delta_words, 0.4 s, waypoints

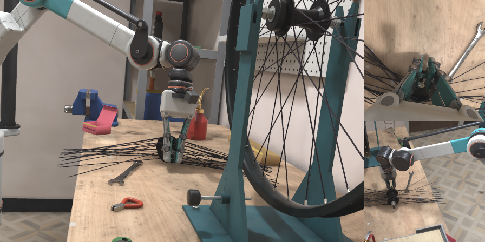R 0 234 949, -1 98 -21, -99 -4 -13, 14. Camera 275, 1 15 99, 100 -10 0

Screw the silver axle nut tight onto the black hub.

R right 5 down 1 away 1 tipnear 4 tipleft 26 close 14
